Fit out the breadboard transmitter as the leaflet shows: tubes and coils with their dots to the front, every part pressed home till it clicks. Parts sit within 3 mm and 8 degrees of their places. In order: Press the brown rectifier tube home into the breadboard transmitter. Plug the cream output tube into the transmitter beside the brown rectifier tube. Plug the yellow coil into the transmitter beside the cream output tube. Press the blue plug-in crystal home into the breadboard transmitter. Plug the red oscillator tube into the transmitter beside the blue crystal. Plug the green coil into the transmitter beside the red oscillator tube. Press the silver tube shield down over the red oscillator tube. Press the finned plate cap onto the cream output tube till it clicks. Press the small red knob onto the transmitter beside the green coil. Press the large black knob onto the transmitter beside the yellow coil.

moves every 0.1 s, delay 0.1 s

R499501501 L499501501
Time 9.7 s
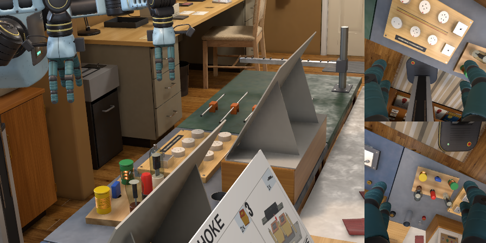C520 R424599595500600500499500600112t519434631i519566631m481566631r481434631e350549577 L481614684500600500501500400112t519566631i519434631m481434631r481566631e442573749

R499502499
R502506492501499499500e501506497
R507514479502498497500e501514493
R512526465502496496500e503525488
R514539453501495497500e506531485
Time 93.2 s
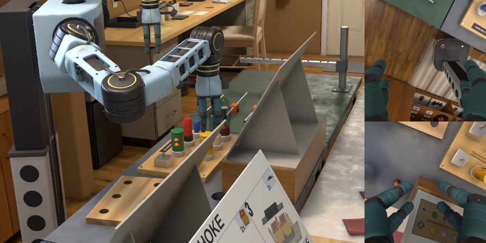C520 R510634617500600501495499600038t519473631i519527631m481527631r481473631e458593563 L467614763500600500502500400112t519566631i519434631m481434631r481566631e396576802

B507484499
L503503504
hold
L497502504
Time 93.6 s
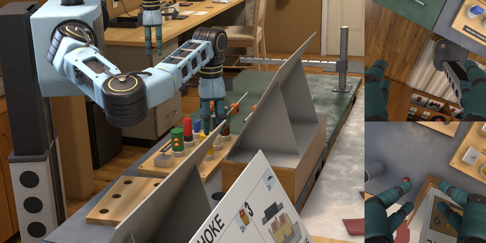C520 R512634612499600501495499600038t519473631i519527631m481527631r481473631e460594559 L470614758500600500502500400112t519566631i519434631m481434631r481566631e400576798

hold
hold
hold
hold
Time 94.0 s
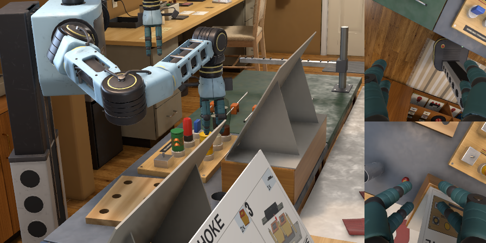C520 R512633612500600501495499600038t519473631i519527631m481527631r481473631e459593558 L469614758500600500502500400112t519566631i519434631m481434631r481566631e400576798

hold
hold
hold
hold
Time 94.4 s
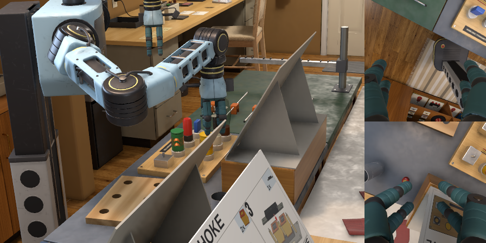C520 R512633612500600500495500600038t519473631i519527631m481527631r481473631e459593559 L469614758500600500502500400112t519566631i519434631m481434631r481566631e400576798

hold
hold
R499503494t500496500i500504500m500504500r500496500 L498502502
R499507485t500495500i500505500m500505500r500495500
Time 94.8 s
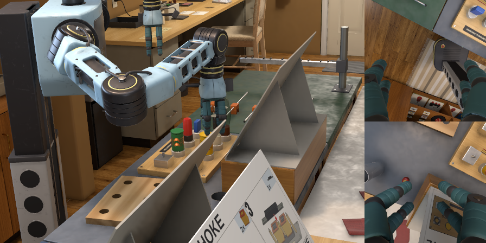C520 R512633612500600501495499600038t519473631i519527631m481527631r481473631e459593558 L469614758500600500502500400112t519566631i519434631m481434631r481566631e400576798

R499513471500499500500
R500518458500498500500
R501523447
R501527439499498499500
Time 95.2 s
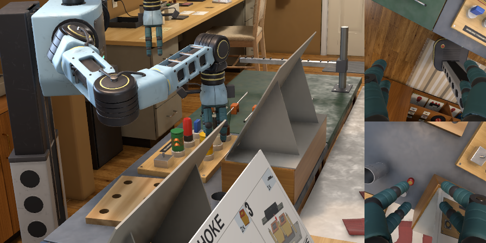C520 R512638602499600501493499600047t519468631i519532631m481532631r481469631e451591553 L469614758500600500502500400112t519566631i519434631m481434631r481566631e400576798

R501528436499497499500
R501528435
R501526439499497500500
R500523445
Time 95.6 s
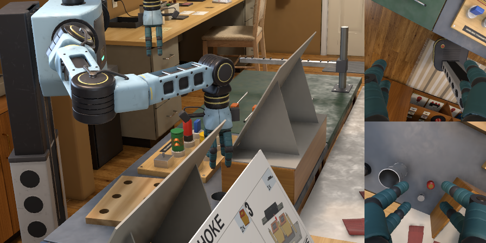C520 R514647581500600501491499600047t519468631i519532631m481532631r481468631e441588549 L469614758500600500502500400112t519566631i519434631m481434631r481566631e400576798

R500518458
R499513470499499499500
R499507484
hold
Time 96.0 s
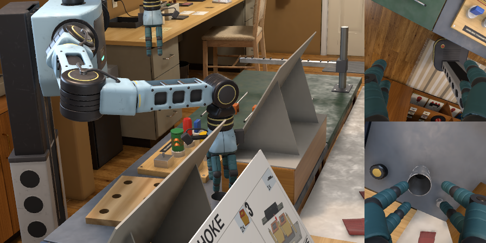C520 R514652567499600501489499599047t519468631i519532631m481532631r481468631e438586548 L469614758500600500502500400112t519566631i519434631m481434631r481566631e400576798

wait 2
R499500501
hold
R498504501
R496510501
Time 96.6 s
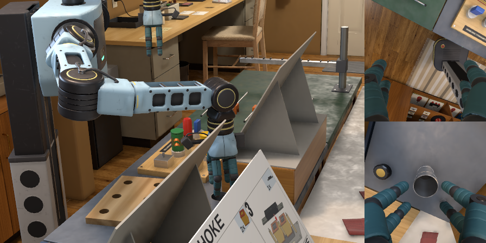C520 R514653566500600500489500599047t519468631i519532631m481532631r481468631e438586548 L469614758500600500502500400112t519566631i519434631m481434631r481566631e400576798

R494518501
R494524501
R495525502
R497522502
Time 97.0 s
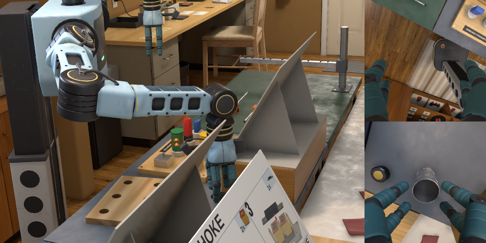C520 R513659566500600500489500599047t519468631i519532631m481532631r481468631e438587548 L469614758500600500502500400112t519566631i519434631m481434631r481566631e400576798

R498515502
hold
R498503501
hold
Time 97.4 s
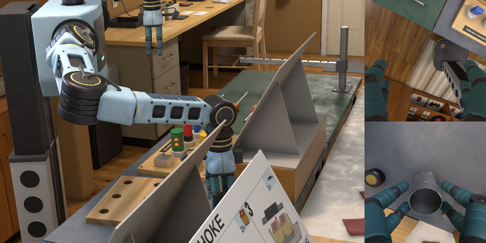C520 R513664566500600500489500599047t519468631i519532631m481532631r481468631e438589548 L469614758500600500502500400112t519566631i519434631m481434631r481566631e400576798

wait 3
R499499502
R499498503
hold
hold
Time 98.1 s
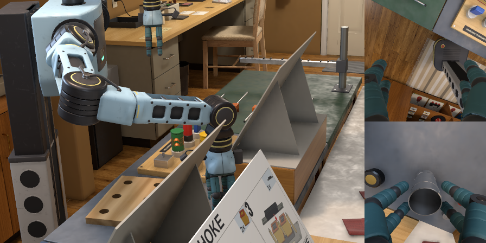C520 R513663567500600500489500599047t519468631i519532631m481532631r481468631e438589548 L469614758500600500502500400112t519566631i519434631m481434631r481566631e400576798

R498499502499500500500
hold
hold
Rt500505500i500495500m500495500r500504500
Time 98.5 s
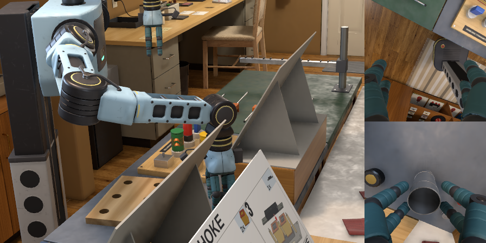C520 R513663567500600500489500599047t519468631i519532631m481532631r481468631e439589548 L469614758500600500502500400112t519566631i519434631m481434631r481566631e400576798

Rt500512500i500488500m500488500r500512500
Rt500512500i500488500m500488500
Rt500511500i500488500m500488500r500511500
Rt500501499i500497499m500497499r500502499
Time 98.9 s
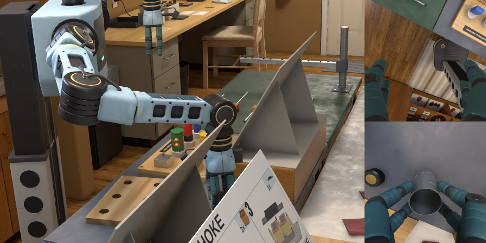C520 R513663567500600500489500599031t519477632i519525632m481524632r481476632e439589548 L469614758500600500502500400112t519566631i519434631m481434631r481566631e400576798

Rt500506497i500489496m500489496r500510497
Rt500511496i500481493m500482493r500517494
Rt500512496i500481493m500481493r500519494
hold
R498493502m500483494r500518494
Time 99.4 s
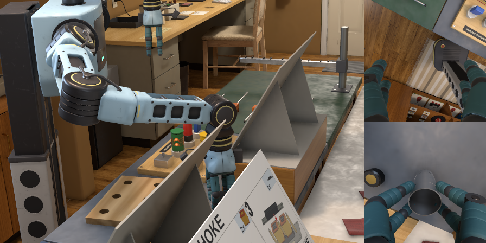C520 R513663567500600500489500599029t519477631i519523631m481522631r481476631e439589548 L469614758500600500502500400112t519566631i519434631m481434631r481566631e400576798

R498486504
R496477514500498500500
R493473528500497500500
R489472544500495500500
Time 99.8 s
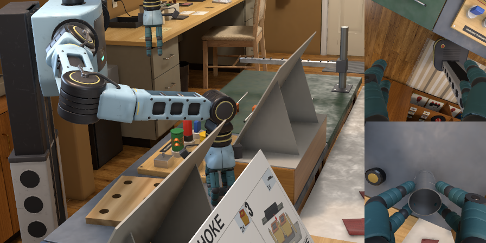C520 R513659569500600500488500599029t519478630i519523631m481522631r481476631e438587548 L469614758500600500502500400112t519566631i519434631m481434631r481566631e400576798

R486475556500494500500
R484479564500492500500
R484482568500492500500
R485483570500492500500e529515512
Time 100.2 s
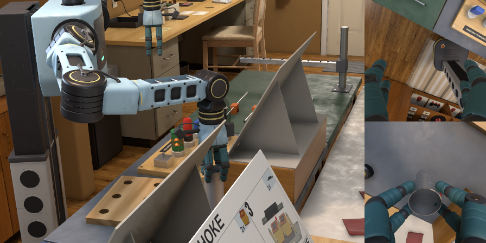C520 R509650586500600499481501598029t519478630i519523631m481522631r481476631e441589549 L469614758500600500502500400112t519566631i519434631m481434631r481566631e400576798

R486484571501492500500
R487485571501491500500
R487485571501491500500
R488485571500492501500
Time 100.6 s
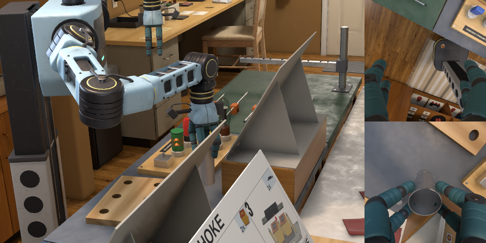C520 R504645608501600499472501596029t519478630i519523631m481522631r481476631e452595555 L469614758500600500502500400112t519566631i519434631m481434631r481566631e400576798

R489485571500492501500
R490485572500492500500
R491485571501492500500e544504541
R491485571501492500500e543493542
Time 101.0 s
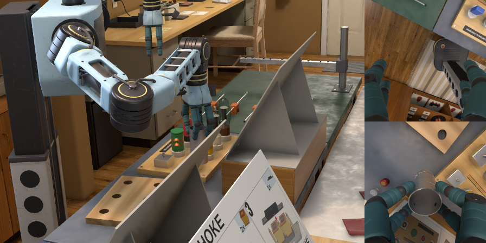C520 R501640630500600499463501593029t519478630i519523631m481522631r481476631e468600568 L469614758500600500502500400112t519566631i519434631m481434631r481566631e400576798

R491485571501492500500e542483545
R491485571500491500500e539476545
R491485571500491500500e534477548
R491484571501492500500e530471551
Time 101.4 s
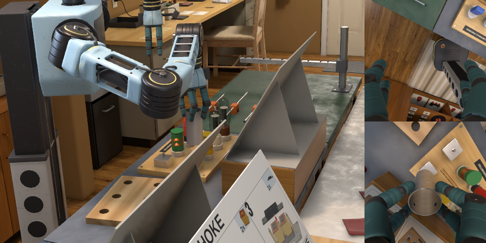C520 R499635653500600499455501589029t519478630i519523631m481522631r481476631e482594586 L469614758500600500502500400112t519566631i519434631m481434631r481566631e400576798

R491485571501492500500e524475553
R491486571501492500500
R491488570501492500500
R492493565501493500500
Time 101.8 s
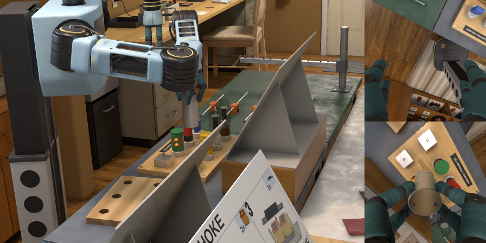C520 R496630675500600498447502585029t519478630i519523631m481522631r481476631e490587607 L469614758500600500502500400112t519566631i519434631m481434631r481566631e401576798

R493500558502494500500
R495514543502495500500t499510497i501483494m501483494r501518493
R496527529
R498536515
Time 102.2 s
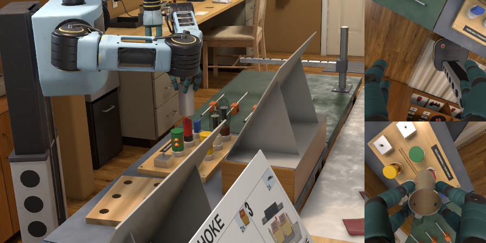C520 R494631692500600499441501581029t519478630i519523631m481522631r481477631e490587621 L469614758500600500502500400112t519566631i519434631m481434631r481566631e401576799

R499539507
R500540502
R500538501
R499533501
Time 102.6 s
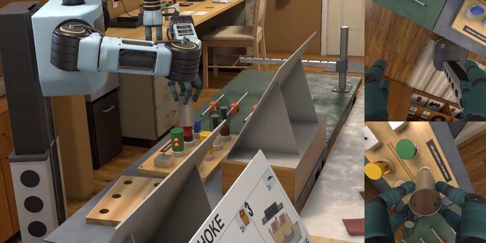C520 R494643695500600500441500580029t519478630i519523631m481522631r481477630e489593622 L469614758500600500502500400112t519566631i519434631m481434631r481566631e401576799

R499526501
R499516501
hold
hold
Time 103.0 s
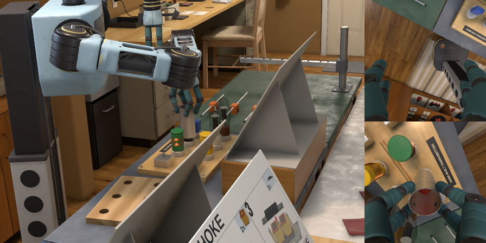C520 R494651695500600500441500580029t519478630i519523631m481522631r481477630e488596621 L469614758500600500502500400112t519566631i519434631m481434631r481566631e401576798

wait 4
R499502501i501482494m501483494r501518494
hold
hold
hold
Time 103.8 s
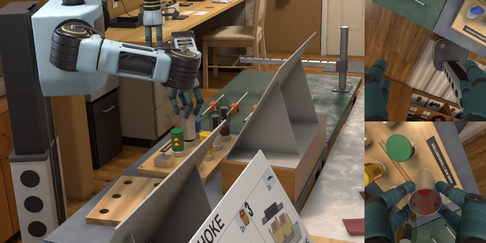C520 R494652695500600500441500580029t519478630i519523631m481522631r481477630e488596621 L469614758500600500502500400112t519566631i519434631m481434631r481566631e401576798

R499502501501500500500i501482494m501483494r501518494
R498503500502500501500i501482494m501483494r501518494
R498504500i501482494m501483494r501518494
R499506501i501482494m501483494r501518494
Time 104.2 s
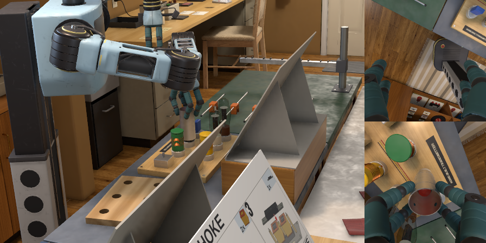C520 R494652695499600502441498580029t519478630i519523631m481522631r481477630e488597620 L469614758500600500502500400112t519566631i519434631m481434631r481566631e401576798

R499508501i501482494m501483494r501518494
R499510501i501482494m501483494r501518494
R499508501i501482494m501483494r501518494
Ri501482494m501483494r501518494
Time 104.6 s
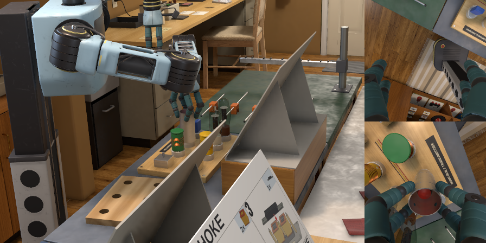C520 R494655695499600502441498580029t519478630i519523631m481522631r481477630e488598620 L469614758500600500502500400112t519566631i519434631m481434631r481566631e401576798

Ri501482494m501483494r501518494
Ri501482494m501483494r501518494
R498501501i501482494m501483494r501518494
Ri501482494m501483494r501518494
R498503501i501482494m501483494r501518494
R499507501i501482494m501483494r501518494
R499510501i501482494m502483494r501518494
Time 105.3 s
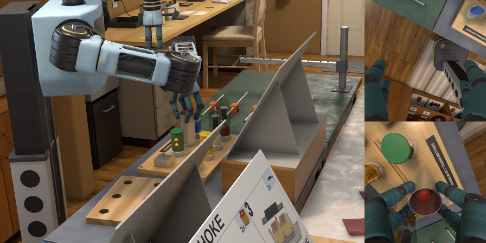C520 R494655694499600502441498580029t519478630i519523631m481522631r481477630e488598620 L469614758500600500502500400112t519566631i519434631m481434631r481566631e401576799

R499511502i502482494m502483494r502518494
R499511502i502482494m502483494r502518494
R499511501i502482494m502483494r502518494
R499511501i502482494m502483494r502518494
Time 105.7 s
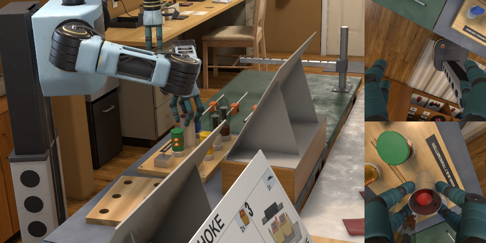C520 R494658695499600502441498580029t519478630i519523631m481522631r481477630e487599620 L469614758500600500502500400112t519566631i519434631m481434631r481566631e401576798

R499514501i502482494m502483494r502518494
R499514501
hold
hold
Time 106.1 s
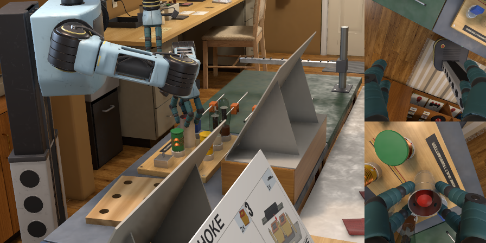C520 R494659695500600502440498580029t519477630i519522630m481522630r481476630e487600620 L469614758500600500502500400112t519566631i519434631m481434631r481566631e401576799

R499507501
R499502501
R499499501
R499497501
R499497501
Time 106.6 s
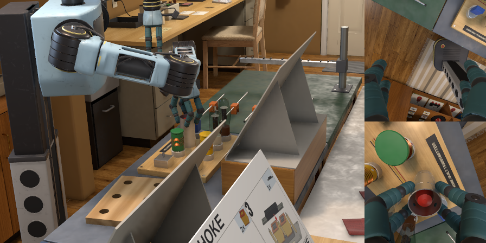C520 R494659695499600502440498580029t519477630i519522630m481522630r481476630e487599620 L469614758500600500502500400112t519566631i519434631m481434631r481566631e401576799

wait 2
R499500501t500508498i500487496m500487496r500513496
R499501501t500503499i500495499m500495499r500504499
Rt500499500i500501500m500501500r500499500
R499500501t500497500i500503500m500503500r500497500
Rt500495500i500505500m500505500r500495500
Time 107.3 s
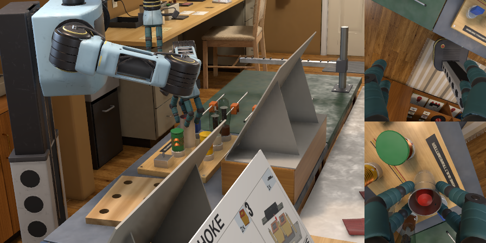C520 R494658694499600502440498580032t520476630i519524631m481524631r481475630e487599620 L469614758500600500502500400112t519566631i519434631m481434631r481566631e401576798

R499498501t499492500i500508500m500508500r500492500
R498492501t499493501i500507500m500508501
R498484500t499496501i500505500m500505501r500497501
R499474495i500502500m500502500
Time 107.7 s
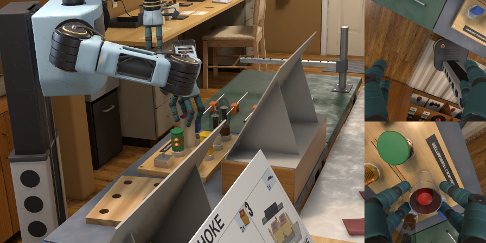C520 R494657694499600502441498580047t519468631i519531631m481531631r481468630e488598620 L469614758500600500502500400112t519566631i519434631m481434631r481566631e401576798

R501467487500502500500
R503470470499504500500
R505477455499506500500
R505490441499507500500
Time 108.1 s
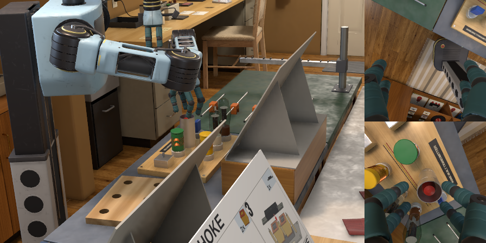C520 R495647689500600502443498582048t518468631i519532631m481532631r481468631e489594612 L469614758500600500502500400112t519566631i519434631m481434631r481566631e401576798

R506499435499508500500
R506507432499509500500
R506511431498509501500
R506513431498509501500
